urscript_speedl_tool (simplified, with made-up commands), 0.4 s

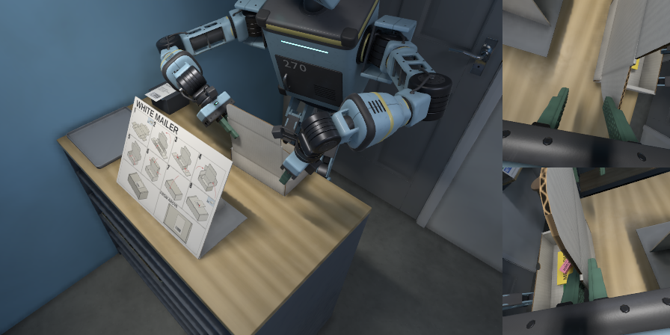R -55 674 829, 65 61 -46, -64 10 -76, 8. L 97 668 648, -23 92 31, 65 -9 76, 51. Base. Camera 836, -1 71 71, 100 2 0

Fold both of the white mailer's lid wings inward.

right: speedl(in_tool([0.000, 0.000, 0.000, -0.01, 0.00, 0.00]), a=5)
right: rq_move(255)
left: speedl(in_tool([0.067, 0.077, 0.032, -0.01, 0.65, 0.01]), a=5)
left: rq_move(103)
set_base([0.000, 0.000, 0.000])
